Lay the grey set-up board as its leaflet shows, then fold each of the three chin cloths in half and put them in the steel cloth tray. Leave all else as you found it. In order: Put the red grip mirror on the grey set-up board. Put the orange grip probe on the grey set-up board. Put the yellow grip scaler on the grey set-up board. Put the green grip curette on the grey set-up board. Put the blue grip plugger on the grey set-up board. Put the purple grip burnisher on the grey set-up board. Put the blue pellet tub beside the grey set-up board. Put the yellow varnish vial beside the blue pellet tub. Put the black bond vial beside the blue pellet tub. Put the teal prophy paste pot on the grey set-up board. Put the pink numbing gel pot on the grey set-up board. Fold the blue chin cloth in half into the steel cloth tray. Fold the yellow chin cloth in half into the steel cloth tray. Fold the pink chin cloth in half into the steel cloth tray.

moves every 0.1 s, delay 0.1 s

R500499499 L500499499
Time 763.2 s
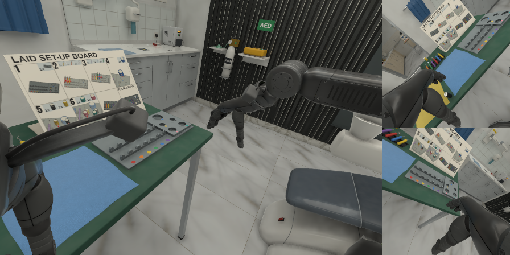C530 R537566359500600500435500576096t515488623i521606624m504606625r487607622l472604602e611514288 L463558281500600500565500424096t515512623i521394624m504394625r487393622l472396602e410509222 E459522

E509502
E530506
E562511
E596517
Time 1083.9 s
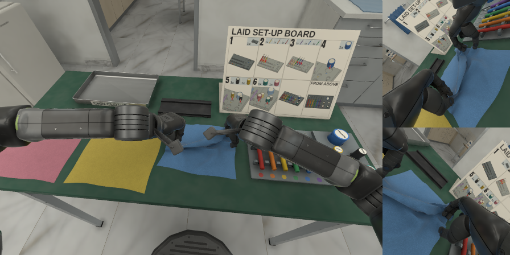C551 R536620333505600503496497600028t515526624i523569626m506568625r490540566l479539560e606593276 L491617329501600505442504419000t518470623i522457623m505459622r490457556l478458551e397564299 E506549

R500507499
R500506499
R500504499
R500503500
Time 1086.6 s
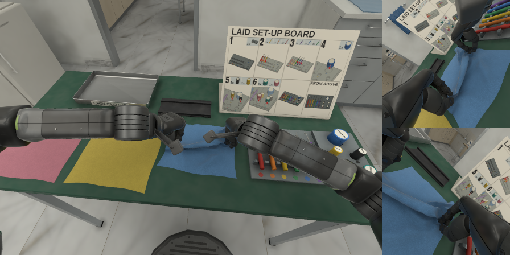C551 R536623333505600503495497600000t515533624i524544623m507547624r490540563l479539557e606595275 L491616329501600505442505419000t518470623i522457623m505459622r490457556l478458551e397564299 E506549

Rm497484491
Rt504533485i494487493r500500497l500500498
Rr500501497l500500498
Rl500500498
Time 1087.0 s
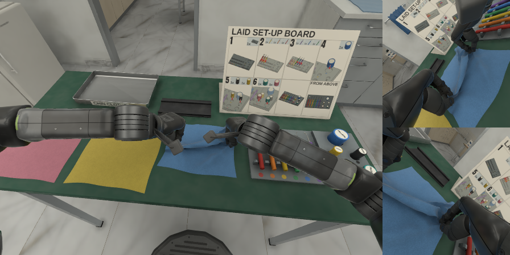C551 R536623333505600503495497600000t516535623i524545624m506545624r490540560l479540554e606595275 L491616329501600505442505419000t518470623i522457623m505459622r490457556l478458551e397564299 E506549

Rt504533484r500501498l500501498
Rr500501498
Rl500501499
Rr500501499l500501499
Rl500501499
Rr499501499
R500498499
R500496499 L500498499500499500500
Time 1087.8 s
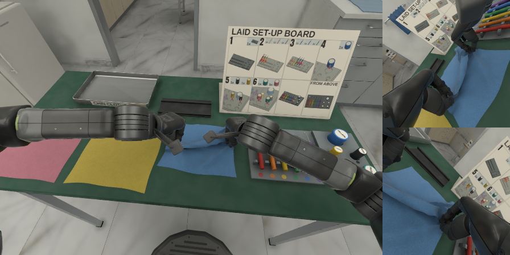C551 R536623333505600503495497600000t516535623i524545624m506545624r490542556l478542551e606595275 L491616329501600505442505419000t518470623i522457623m505459622r490457556l478458551e397564299 E506549

R500494499 L500497499500498500500
R500492498r500501500 L500496499500497500500
R500491497 L500496500500497500500
R500491497 L500496500500498500500
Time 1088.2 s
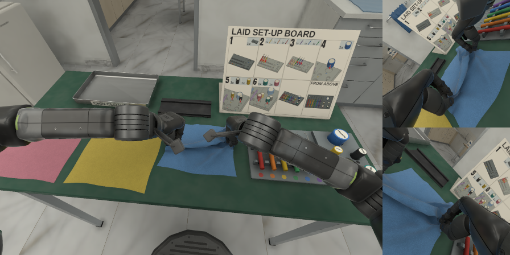C551 R536621332505600503495497600000t516536623i524546624m506544624r490543556l478542551e606594276 L491616329501600505445504417000t518470623i522456623m505459622r490457556l478458551e397564300 E506549

R500492497500499500500 L500496499500498500500
R500492497500498501500 L500496499500497500500
R501492497500498501500 L500496499501497500500
R501492496500498501500 L500496499501497500500
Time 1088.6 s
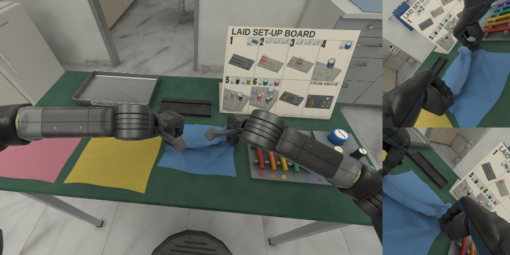C551 R536618331504600503494497600000t516536623i524546624m506544624r490543556l478542551e606593276 L490614329501600505448504415000t518470623i522456623m505459622r490457556l478458551e398564300 E506549

R500492496500498501500 L500497499500498500500
R500491496501498501500 L500497499500498500500
R500491497 L500496499500497500500
R500492497500498501500 L500496499500497500500
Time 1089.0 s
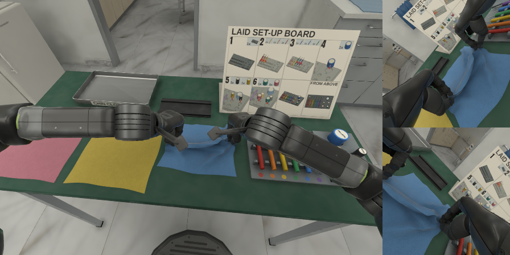C551 R536615330503600504491496600000t516536623i524545624m506544624r490543556l478542551e607592276 L490613329501600505451505413000t518470623i522456623m505459622r490457556l478458551e398564300 E506549

R500494497 L500497499500498500500
R501495497
R500496497500499500500 L500498499500499500500
hold
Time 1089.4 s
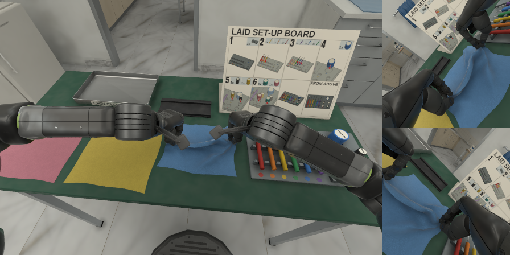C551 R536613329502600504489496599000t516536623i524545624m506544624r490543556l478542551e608591276 L490613329501600505453505412000t518470623i522456623m505459622r490457556l478458551e399564301 E506549

hold
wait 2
R500497499 L500497500
R501494498 L500494500500499500500
R501490497501499501500 L499490501500497500500
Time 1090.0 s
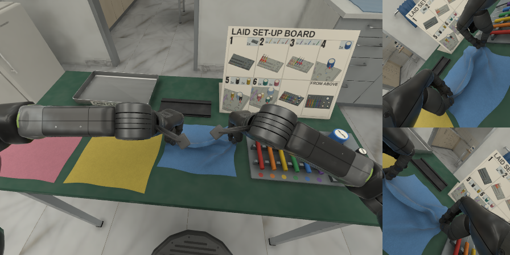C551 R536612329502600504489496599000t516536623i524545624m506544624r490543556l478542551e608591276 L490612329501600505453505412000t518470623i522456623m505459622r490457556l478458551e399564301 E506549

R502487497 L499487502500496500500
R502484496501498500500e505490503 L499484503500496500500
R502484496500498500500 L499484503500497500500
R502484496500498500500 L499484502500496500500
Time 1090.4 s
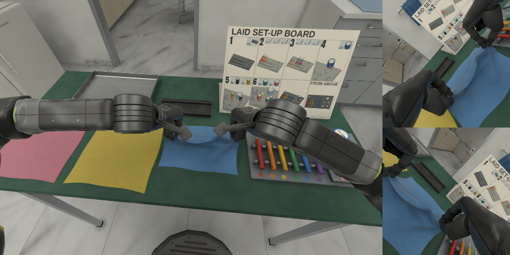C551 R537607328501600505487495599000t516536623i524546624m506544623r490543556l478542551e609589277 L490607331501600505458505409000t518470623i522456623m505459622r490457556l478458551e399562302 E506549

R502484496500498501500 L499484502500496500500
R502483497501498501500 L499483502500496500500
R502483497 L499483502500496500500
R502483497500499500500 L499483500
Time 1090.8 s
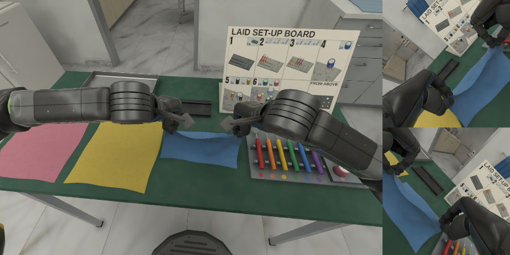C551 R538600327500600506484494599000t516536623i524546624m506544623r490543556l478542551e611586278 L489600332500600505463505407000t518470623i522456623m505459622r490457556l478458551e400559303 E506549

R501483498 L499483500
R500483498 L499483500e500488501
R500484498 L500483500
R500483499 L500483499
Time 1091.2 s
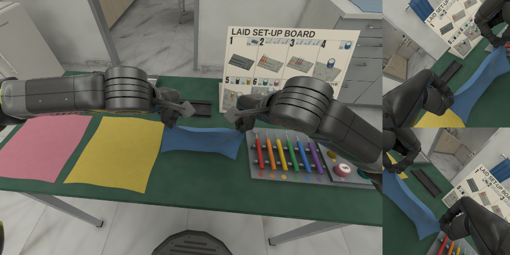C551 R538594326500600506484495598000t516536623i524546624m506544623r490543556l478542551e611582280 L489594332500600505465505407000t518470623i522456623m505459622r490457556l478458551e401555304 E506549

R501483499 L500483499
R500485499 L499486499
R500488499 L500487499
R500491499e501491504 L500491499
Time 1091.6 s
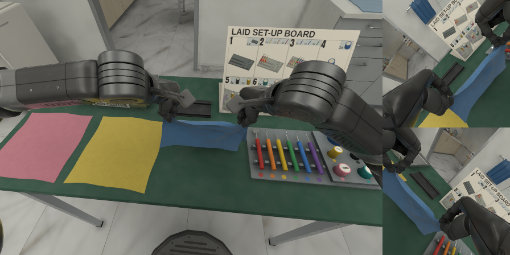C551 R538588326500600505484495598000t516536623i524546624m506544623r490543556l478542551e610579282 L489588332500600505465505407000t518470623i522456623m505459622r490457556l478458551e401551304 E506549

R500494499e504490502 L500494499
R500497499
hold
hold
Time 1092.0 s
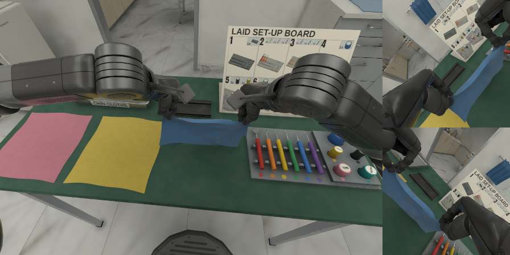C551 R538586326500600505483495598000t516536623i524546624m506544623r490543556l478542551e610576283 L489586332500600505465505407000t518470623i522456623m505459622r490457556l478458551e401550304 E506549

hold
hold
hold
hold
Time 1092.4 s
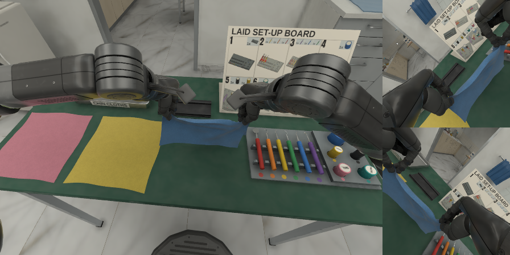C551 R538586326500600505484495598000t516536623i524546624m506544623r490543556l478542551e610576283 L489586332500600505465505407000t518470623i522456623m505459622r490457556l478458551e401550304 E506549

L500498498
hold
hold
hold
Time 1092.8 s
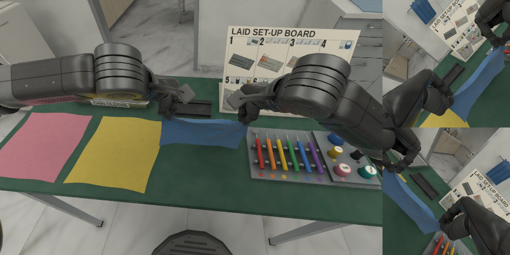C551 R538586326500600505484495598000t516536623i524546624m506544623r490543556l478542551e610576283 L489586332500600505465505407000t518470623i522456623m505459622r490457556l478458551e401550304 E506549

hold
hold
hold
hold
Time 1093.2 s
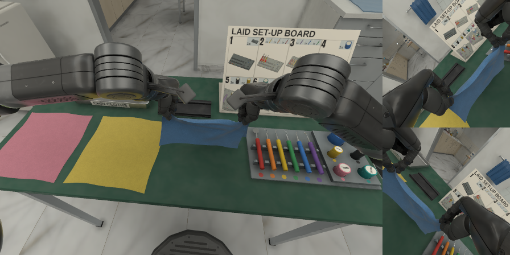C551 R538586326500600505484495598000t516536623i524546624m506544623r490543556l478542551e610576283 L489586332500600505465505407000t518470623i522456623m505459622r490457556l478458551e401550304 E506549

hold
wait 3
R501498499
R501496499501500500500 L500497500501500500500
R500493501 L500494501
